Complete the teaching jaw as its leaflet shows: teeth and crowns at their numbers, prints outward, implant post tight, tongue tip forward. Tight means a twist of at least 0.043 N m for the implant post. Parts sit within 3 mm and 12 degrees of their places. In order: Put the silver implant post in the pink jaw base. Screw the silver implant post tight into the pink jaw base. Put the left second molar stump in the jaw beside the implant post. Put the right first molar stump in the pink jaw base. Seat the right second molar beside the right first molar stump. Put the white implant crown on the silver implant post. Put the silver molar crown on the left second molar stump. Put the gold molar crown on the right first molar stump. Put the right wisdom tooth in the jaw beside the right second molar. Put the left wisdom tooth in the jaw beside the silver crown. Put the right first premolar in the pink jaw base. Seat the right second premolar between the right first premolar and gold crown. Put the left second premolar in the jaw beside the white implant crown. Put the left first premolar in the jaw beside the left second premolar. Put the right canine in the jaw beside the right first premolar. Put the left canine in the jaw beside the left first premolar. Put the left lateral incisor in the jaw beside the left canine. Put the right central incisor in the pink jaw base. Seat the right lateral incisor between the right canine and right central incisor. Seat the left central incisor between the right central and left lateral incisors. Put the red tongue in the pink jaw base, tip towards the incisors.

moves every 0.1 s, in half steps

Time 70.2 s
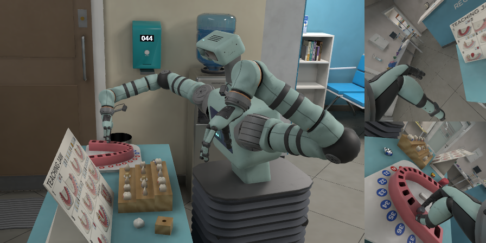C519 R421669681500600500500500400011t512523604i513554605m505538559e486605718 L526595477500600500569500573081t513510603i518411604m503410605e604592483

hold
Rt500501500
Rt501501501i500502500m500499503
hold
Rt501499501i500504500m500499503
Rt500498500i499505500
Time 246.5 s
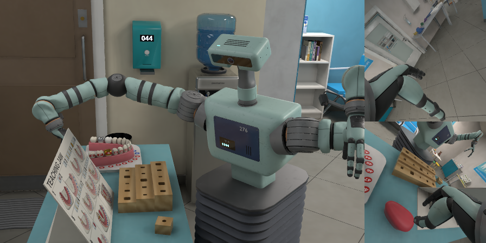C519 R401654596500600499590500456019t513518604i512561605m506537562e441593635 L601596463500600500522500598081t513510603i518411604m503410605e666591508

R502516504
R502534507
R500548508501502501500
R502552507
R503540505
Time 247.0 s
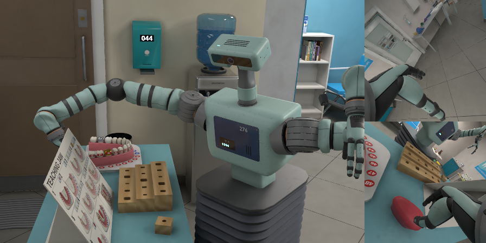C519 R401666597500600500589500455019t513518604i512561605m506537562e440598634 L601596463500600500522500598081t513510603i518411604m503410605e666591508

R503522503
R501508501
hold
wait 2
Rt500497501i500504501m499500504
Rt500489501i501513501m499504519
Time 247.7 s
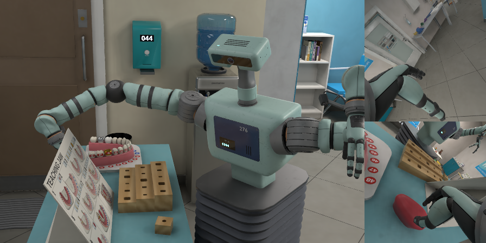C519 R401668597500600500589500455019t513517604i512562606m505537563e440599634 L601596463500600500522500598081t513510603i518411604m503410605e666591508

Rt500479501i502521500m498524537
Rt500476498i504522498m497544538
Rt500481498i505517498m498545525
Rm501534508
Rm501518501
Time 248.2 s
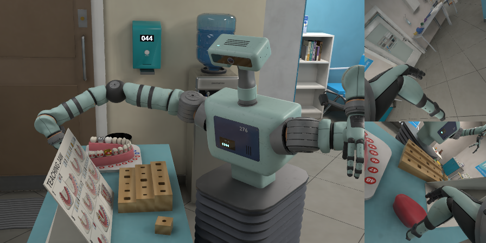C519 R401668597500600500589500455081t513491604i517589604m503582606e440599634 L601596463500600500522500598081t513510603i518411604m503410605e666591508

hold
hold
R503524500t500507501i500497500m500498499
R503548500500502500500t500509501i500495500m500495499
R503544500i500496500
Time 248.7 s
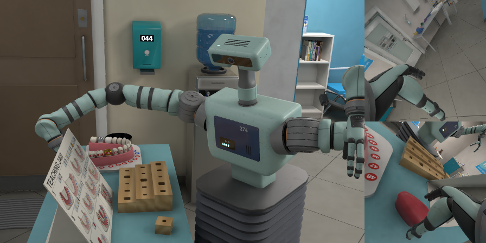C519 R401674597500600500589500455078t513495604i518583606m503587605e439603632 L601596463500600500522500598081t513510603i518411604m503410605e666591508

R503528500t500506500i500499499m500495500
R503512500t500506500m500494500
Rt500506500i500503498m500494500
Rt500507500i500508498m500494500
Rt500506500m500494500
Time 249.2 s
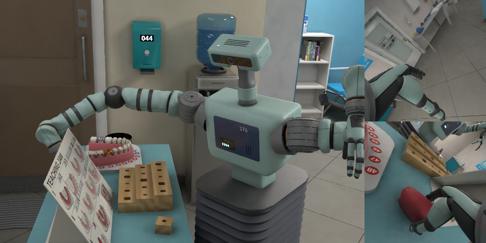C519 R401678597500600500589500454063t513504604i518580607m503579605e439605632 L601596463500600500522500598081t513510603i518411604m503410605e666591508

Rt500506500m500494500
Rt500505500m500495500
Rt500505500m500495500
Rt500504500m500495500
Rt500499500m500495500
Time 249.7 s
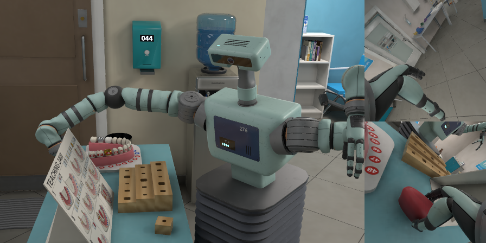C519 R401678597500600500589500454056t513511604i518587605m503571605e439605632 L601596463500600500522500598081t513510603i518411604m503410605e666591508

Rm500498500
Rt500505500i500496501
Rt501512499i500492502m500497500
Rt501517498i500489503m500496500
Rm500494499
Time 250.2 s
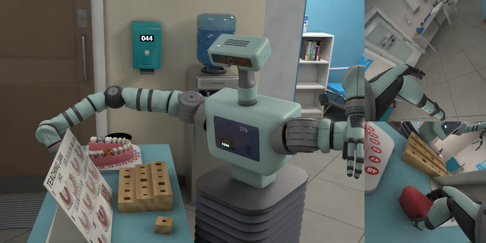C519 R401678597500600500589500454050t513514604i518580607m503571605e439605632 L601596463500600500522500598081t513510603i518411604m503410605e666591508

Rt500513498i500493501m500491499
Rm501488498
hold
Rt499513498
R501494501m500488498
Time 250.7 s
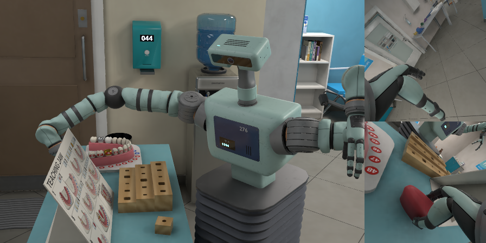C519 R401678597500600500589500454045t514515604i518574608m504572605e439605632 L601596463500600500522500598081t513510603i518411604m503410605e666591508

R501478501
R501458501
R503430500
R503408500
R504414501
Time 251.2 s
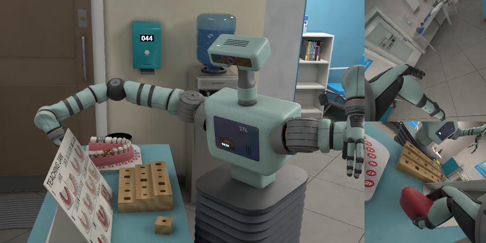C519 R401662597499600500589501454045t513515605i518574608m503572605e440598635 L601595463500600500522500598081t513510603i518411604m503410605e666591508

R504434501
R501454501
R500472500
R503484500
R503492500
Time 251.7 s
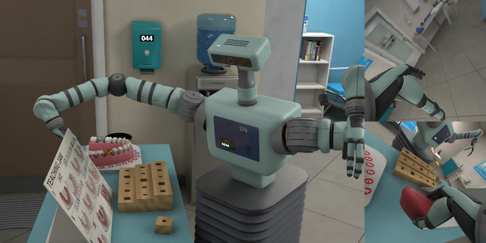C519 R401654597500600500589500454045t513515605i518574608m503572605e441593637 L601596463500600500522500598081t513510603i518411604m503410605e666591508

hold
hold
hold
Rt498513497m501488498 B500500493
B501500480
B501500466
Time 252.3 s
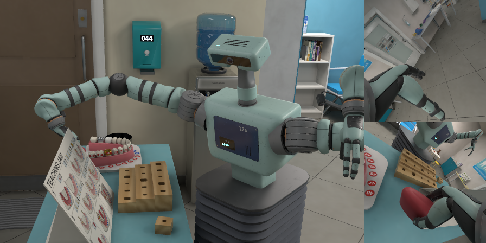C519 R401654602500600500588500452045t513515604i518574608m503572605e442594640 L597596462500600500524500597081t513510603i518411604m503410605e663591505

B501500454
B501499443
B502499436
B502500431
B502500428
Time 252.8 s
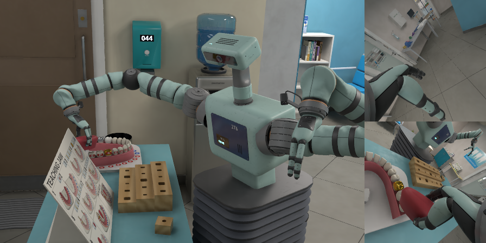C519 R405654639500600500575500434045t512515604i518574608m503572605e454594667 L566595460500600500545500589081t513510603i518411604m503410605e640591487

B501499429
B501499433
B502500441
B502500450
B501499461
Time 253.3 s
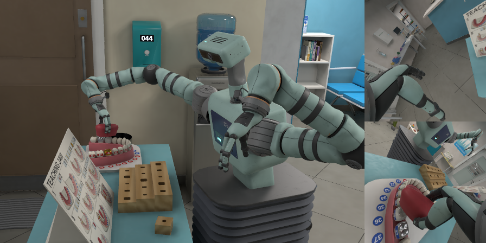C519 R419654678500600500557500418045t512515604i518574608m503572605e474594693 L532595465500600500565500576081t513510603i518411604m503410605e611591474

B500500475
B500500489
hold
hold
hold
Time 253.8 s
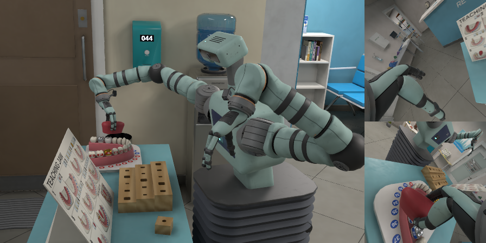C519 R423654684500600500553500415045t512515604i518574608m503572605e478594698 L526596467500600500569500573081t513510603i518411604m503410605e605591472

hold
hold
hold
R499494483500510500500
R494494462500520500500t501513498i499499500
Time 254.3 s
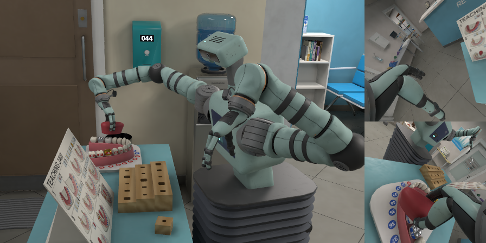C519 R422654682500600500548500413045t512515604i518574608m503572605e478593698 L526595467500600500569500573081t513510603i518411604m503410605e605591472

R486498437500532500500
R480506418499540501500
R481524419499538501500
R485542433499534501500
R491550459499522501500
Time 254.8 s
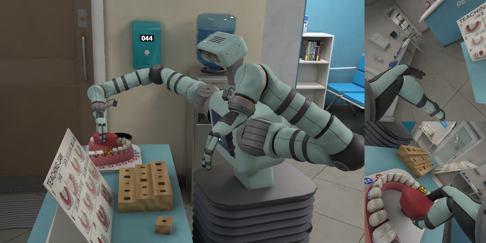C519 R417662663500600501519501402045t513515604i517574608m503572605e478595698 L526596466500600500569500573081t513510603i518411604m503410605e605591472

R499548483499510501500
R501534496499504501500t498513498
R501518499
R503506500
hold
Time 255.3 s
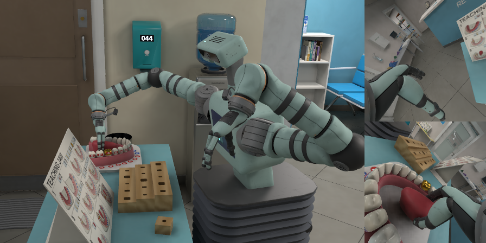C519 R417669662500600500516500401045t512515605i517574608m503572605e477598697 L526596466500600500569500573081t513510603i518411604m503410605e605591472

hold
R500496500501500487500
R499496499503500476500
R500496497503500479500
R500496497502500486500
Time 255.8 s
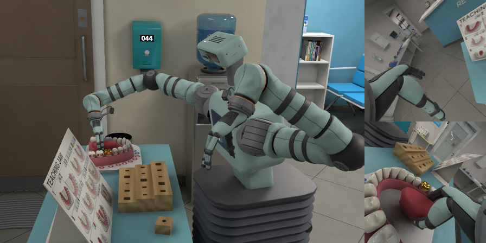C519 R417669662514599501516499401045t512515605i517574608m503572605e472600693 L526596466500600500569500573081t513510603i518411604m503410605e605591472

R503496500502500491500
hold
R503494500
hold
hold
R501500501
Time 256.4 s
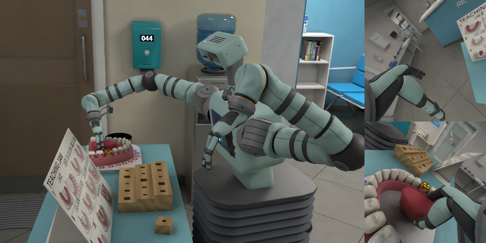C519 R417669662516599502516500401045t512515605i517574608m503572605e471601691 L526596466500600500569500573081t513510603i518411604m503410605e605591472

R503502503
R501504501
R503506500
R503506500
R503506500
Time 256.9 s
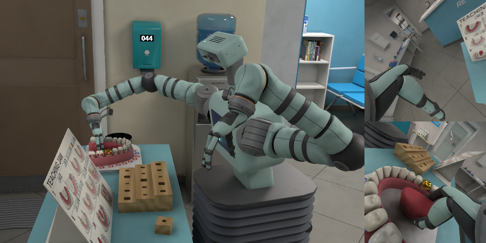C519 R417671662516599502516500401045t512515605i517574608m503572605e470602690 L526596466500600500569500573081t513510603i518411604m503410605e605591472

R503508500
R503508500
R501504501
R501500501
hold
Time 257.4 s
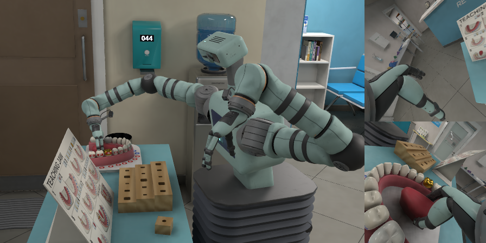C519 R417674662516599502516500401045t512515605i517574608m503572605e470604690 L526596466500600500569500573081t513510603i518411604m503410605e605591472

hold
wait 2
Rt500509499m501492499
R503498500501498501500t500502500m500498500
Rt500499500i500501500m500501500
Rt500499500i500502500m500502500
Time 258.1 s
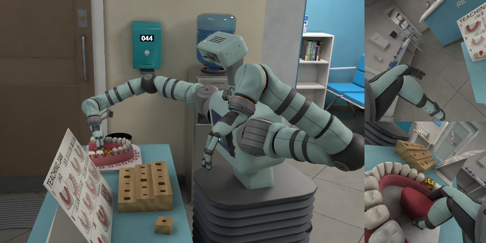C519 R417674662516599503516500401047t512514605i517574608m503572605e470604690 L526596466500600500569500573081t513510603i518411604m503410605e605591472

Rt500498500i500503500m500502500
R500492500t500498500i500503500m500502500
R500478500i500501500m500502500
R503460500500502500500t500498500m500501500
R506432500t500495500i500501500
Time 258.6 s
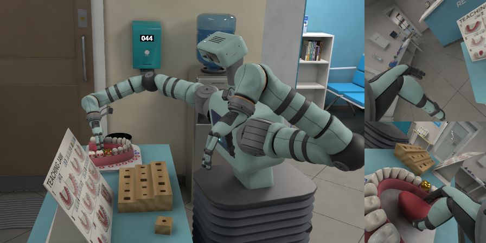C519 R417668662516599503516500401053t512511605i517577607m503575605e471601691 L526596466500600500569500573081t513510603i518411604m503410605e605591472

R507406498t500494500i500501499e513452506
R512394495t500493500i501502499
R524394492i501502499
R544412483499500499500i501502499
R559434475i500500499
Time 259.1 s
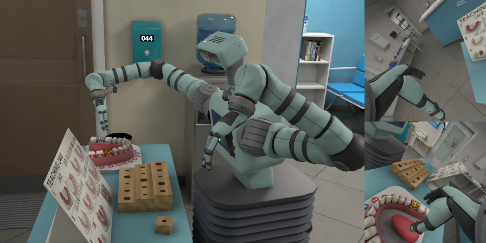C519 R424642659515599503515500401061t512504605i518579606m503575605e479589697 L526596466500600500569500573081t513510603i518411604m503410605e605591472

R558452477i500498499
R549466482i500497499
R530476487i500497500
R518482492i500498500
hold
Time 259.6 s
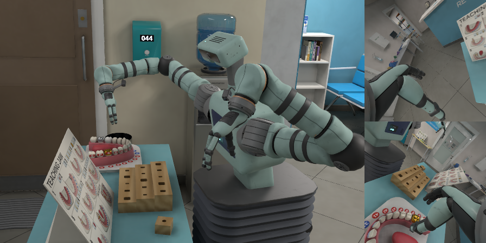C519 R433635655516599503515500401059t512503605i518575606m503575605e487585702 L526596466500600500569500573081t513510603i518411604m503410605e605591472

hold
R503496500
hold
hold
hold
R501498501
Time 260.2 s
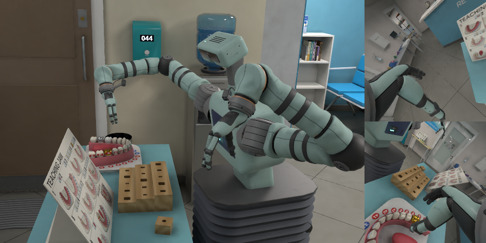C519 R433635655516599502516500401059t512503605i518575606m503575605e487585703 L526596466500600500569500573081t513510603i518411604m503410605e605591472

hold
hold
hold
hold
hold
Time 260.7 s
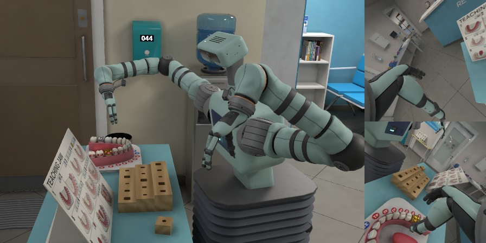C519 R433635655516599502516500401059t512503605i518575606m503575605e487585703 L526596466500600500569500573081t513510603i518411604m503410605e605591472

done
